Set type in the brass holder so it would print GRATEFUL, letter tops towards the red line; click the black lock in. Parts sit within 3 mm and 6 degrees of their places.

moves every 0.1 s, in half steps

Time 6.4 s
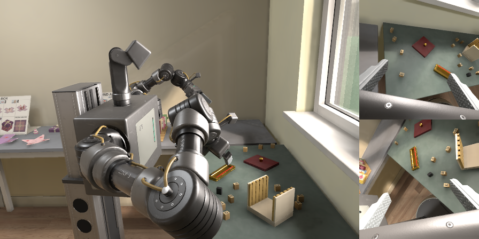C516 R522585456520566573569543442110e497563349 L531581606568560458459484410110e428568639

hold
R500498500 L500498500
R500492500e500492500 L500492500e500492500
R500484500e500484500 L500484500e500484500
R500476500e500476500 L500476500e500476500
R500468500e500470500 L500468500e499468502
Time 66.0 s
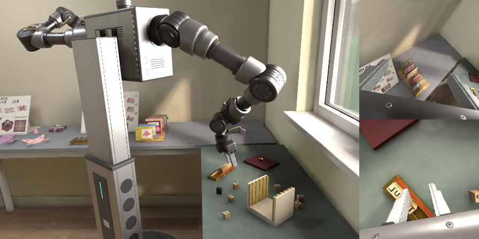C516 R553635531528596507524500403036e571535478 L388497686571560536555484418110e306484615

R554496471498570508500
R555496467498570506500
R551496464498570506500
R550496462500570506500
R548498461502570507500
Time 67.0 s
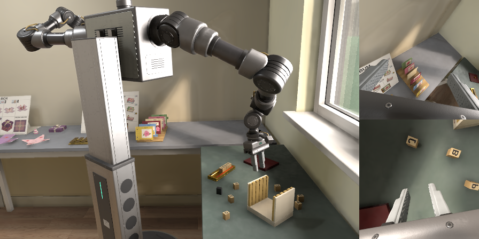C516 R578634512510598485417500444036e573527473 L388497686571560536555484418110e306484615

R539500448505568504500
R538500446506568502500
R534500445506568502500
R532500443506568500500
R530500442507568498500
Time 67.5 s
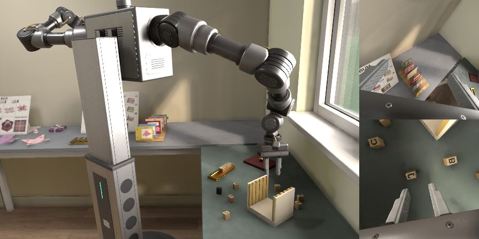C516 R587634498499599488400500501036e572521466 L388497686571560536555484418110e306484615

R529502440507568498500
R528502437507568498500
R526502437507568498500
R522502434505566497500e494476478
R520502433505568495500
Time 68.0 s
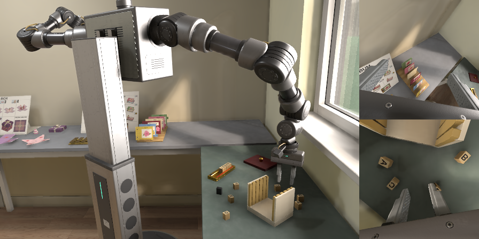C516 R594634482496600495418500558036e570516459 L388497686571560536555484418110e306484615

R520502435504566495500
R516504436504562495500
R514506442504556495500
R509506451501546496500
R506506462501536496500
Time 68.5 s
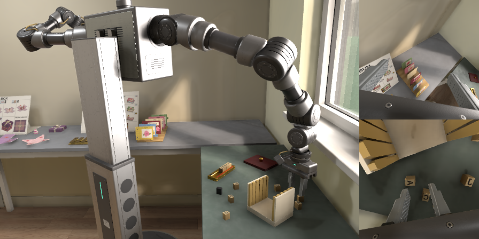C516 R598635467499600499457500590036e568513454 L388497686571560536555484418110e306484615

R503508474501524498500
R502508484501516498500
hold
hold
R500500500
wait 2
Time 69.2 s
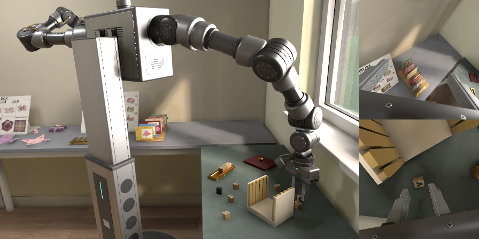C516 R599637463500600500469500595036e567514454 L388497686571560536555484418110e306484615

R500512500
R502526501500502500500
R502534501
R502532501
R500526500
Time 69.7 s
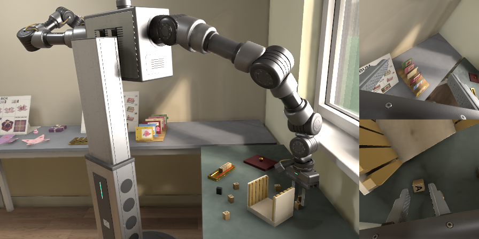C516 R599642463500600500470500595036e566520456 L388497686571560536555484418110e306484615

R499520502
R500510500
hold
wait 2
R500500500500500500464
hold
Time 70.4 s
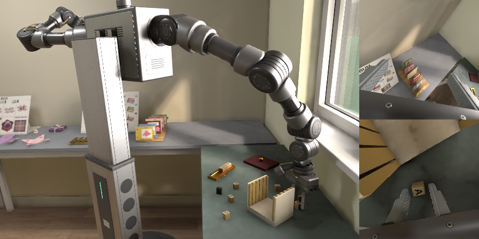C516 R599645463500600500470500595036e565523457 L388497686571560536555484418110e306484615

hold
hold
hold
hold
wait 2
R500484500
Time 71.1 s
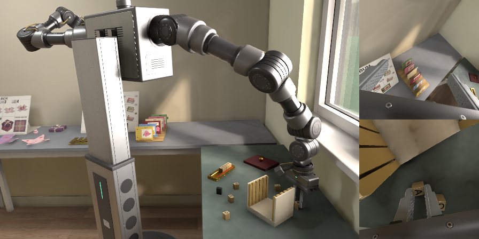C516 R599645463500600500470500595020e565523457 L388497686571560536555484418110e306484615

R499468504500498500500
R496452514500486500500
R492448531500470500500
R488452551500452500500
R483462564499440502500
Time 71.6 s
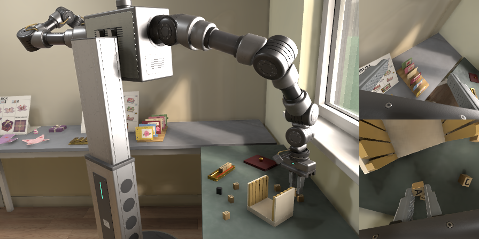C516 R597634471500600500448500585020e568512454 L388497686571560536555484418110e306484615

R480474567501432502500
R478482566502432501500
R476488566500432500500
R474490565500432500500
R472492565500430500500
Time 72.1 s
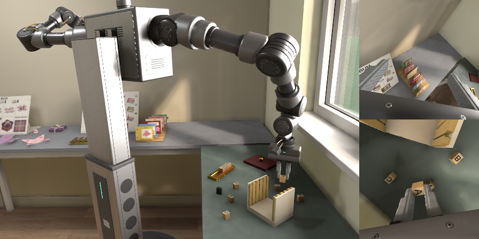C516 R592630486500600500411500546020e569511455 L388497686571560536555484418110e306484615

R468494562500430500500
R467494559500430500500
R466496557499432502500
R464498556501430502500
R462500554502430501500e509516521
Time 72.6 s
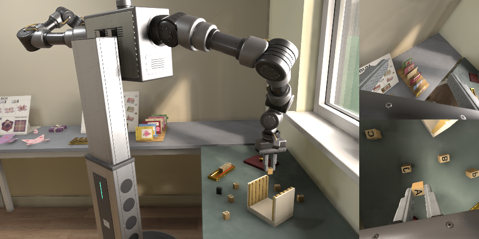C516 R583628501500600500401500487020e571515459 L388497686571560536555484418110e306484615

R461502552500430500500
R461502552500432500500
R458502549500432500500
R456502548500430500500
R453504543500430500500
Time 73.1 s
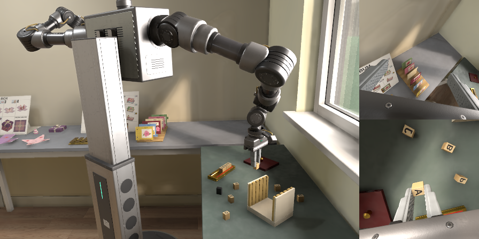C516 R573629513500600500427500432020e572520465 L388497686571560536555484418110e306484616

R452504539500432500500
R450504538502430501500
R451506536500432500500
R447508533500432500500
R447506533500432500500
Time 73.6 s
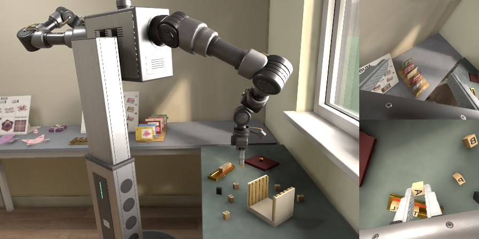C516 R559630523500600500485500401020e572527471 L388497686571560536555484418110e306484616

R447506527500430500500
R445508526499430502500
R444510522499430502500
R445510520500432500500
R446510516502436501500e497522526
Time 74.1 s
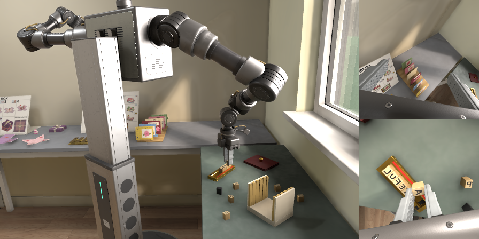C516 R545633529500600500544500410020e571535478 L388497686571560536555484418110e306484615

R451510511502442501500
R461510508500452500500
R468510504500464500500
R479508502500474500500
R487506501500484500500
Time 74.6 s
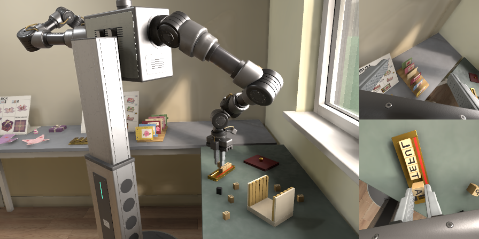C516 R537635531500600500572500431020e570539483 L388497686571560536555484418110e306484616

hold
R498502499500498500500
hold
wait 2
R502510501
R504522501
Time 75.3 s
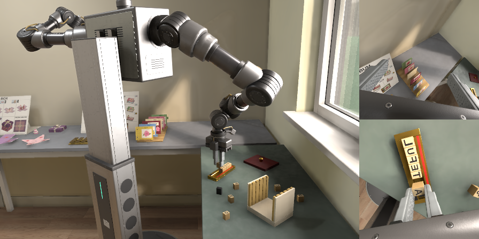C516 R536636531500600500573500432020e569540483 L388497686571560536555484418110e306484615

R503528503
R502524501
R499522502
R501520502
R501516502
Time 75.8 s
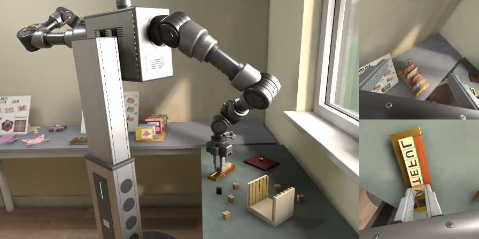C516 R537642531500600500573500432020e567543483 L388497686571560536555484418110e306484615

R501512502
R502506501
hold
hold
hold
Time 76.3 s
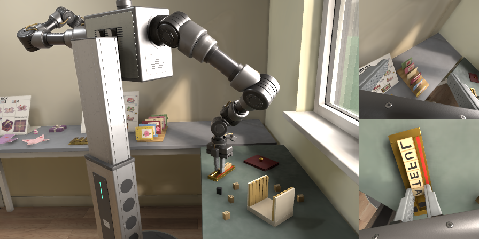C516 R537644532500600500573500432020e567544484 L388497686571560536555484418110e306484616

R500500500500500500516
hold
hold
hold
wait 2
R500486500
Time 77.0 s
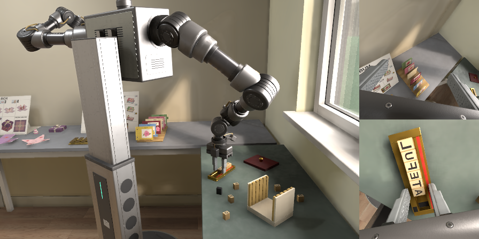C516 R537644532500600500573500432036e567544484 L388497686571560536555484418110e306484615

R503472497
R515462481503506497500
R526462459506512493500
R536468429511518491500
R538476407514522487500
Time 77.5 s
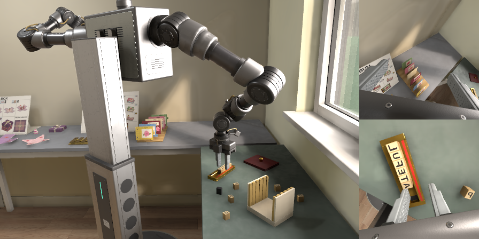C516 R541636525504600504568500427036e569535473 L388497686571561536555484418110e306485615

R534484393513526483500
R524488388513526483500
R510494387511526482500
R502496388511524482500
R489500395509522482500
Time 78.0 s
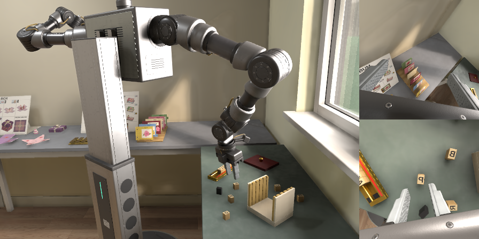C516 R546633497519598511550500414036e563519451 L388497686571560536555484418110e306485615

R484502406509518484500
R479508426506516487500
R479510440505512489500
R485510463504508493500
R489508478501504496500
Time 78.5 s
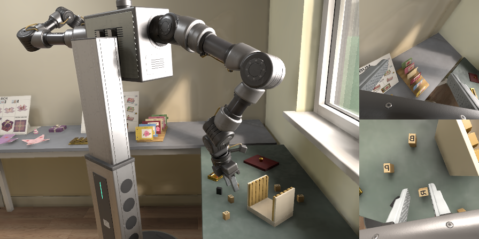C516 R542635479530594513539500408036e556521445 L388497686571560536555484418110e306484616

R496506493501502498500
hold
hold
hold
R500514500500502500500
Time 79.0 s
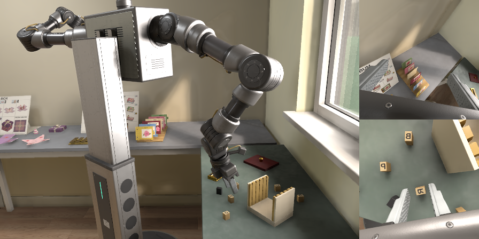C516 R542635478531594513539500408036e555522445 L388497686571560536555484418110e306484616

R500528500
R499534502500502500500
R500532500
R500528500
R500520500
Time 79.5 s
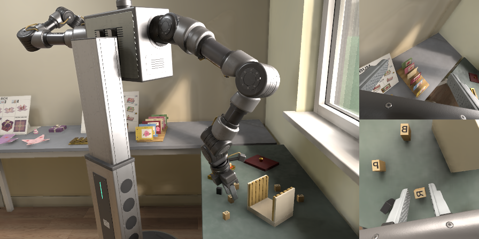C516 R542643479532594513537500407036e553528446 L388497686571560536555484418110e306484615

R500510500
hold
hold
hold
R500500500498500499464
hold
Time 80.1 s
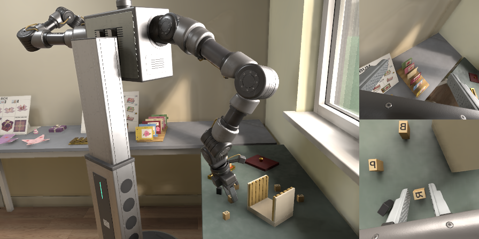C516 R542644478532594512537499407035e553528447 L388497686571560536555484418110e306484615

hold
hold
hold
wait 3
R500484500500502500500
R501468502499504502500
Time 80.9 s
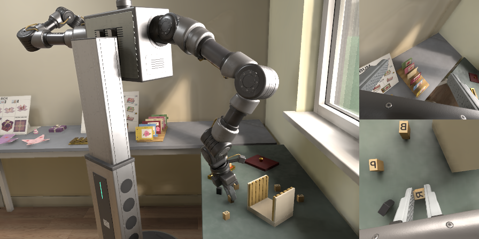C516 R542643479532594512537499407020e553528446 L388497686571560536555484418110e306485615

R508458510498516508500
R513460520498532516500
R516468533496550522500
R516474540497560526500
R516480542499566527500
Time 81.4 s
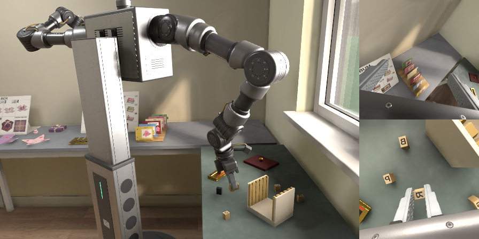C516 R544635485521598502507501400020e561518449 L388497686571560536555484418110e306485615

R516484542501568525500
R512490541502570521500e526500532
R507494541503570518500
R504496545505572514500
R499496548505574512500
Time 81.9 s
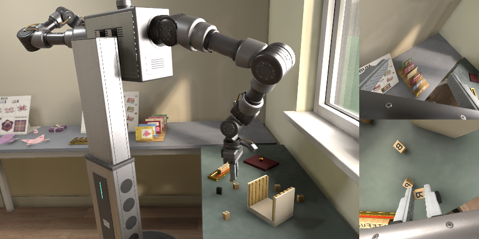C516 R547632495504600498449500414020e567517455 L388497686571560536555484418110e306485615

R495498548504574507500
R491500547501572502500
R489500547500572500500
R487500548498572499500
R485502546494572498500
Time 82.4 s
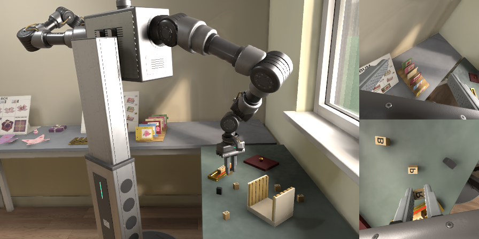C516 R545632507500600499408500461020e567524460 L388497686571560536555484418110e306484616

R483502547488572497500
R482502545484572498500
R480504544482572499500
R476504543481570503500e511550590
R474504543478568506500e520532601
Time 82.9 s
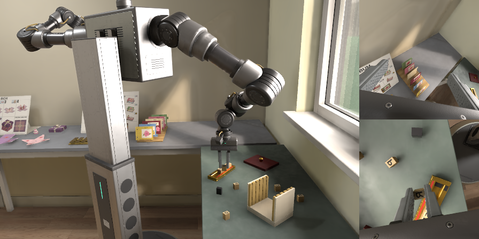C516 R539632519497599487402500522020e568539477 L388497686571560536555484418110e306485616

R477506537477564508500e525514596
R479506532478556511500e521504581
R480506526483546510500e517498561
R484506520485536508500e513494545
R488506513490524508500e509494529
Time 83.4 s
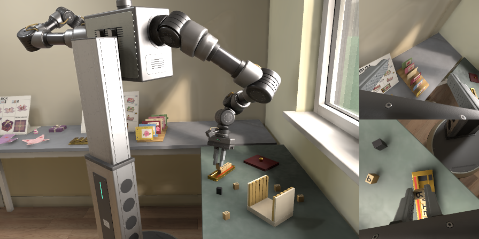C516 R534634526481595476422500563020e573540496 L388497686571561536555484418110e306484615

R493506509495516505500e506496516
Re505498505
hold
R500500500499500502500
hold
